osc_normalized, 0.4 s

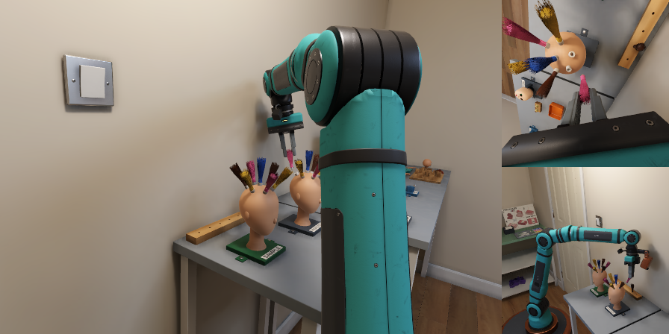R 751 -239 222, -7 -22 -97, 43 87 -23, 17. Camera -80 214 368, 91 -35 -21, -35 -94 5

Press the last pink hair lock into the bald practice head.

[-0.075, -0.052, -0.022, -0.017, 0.098, 0.038, 1.00]
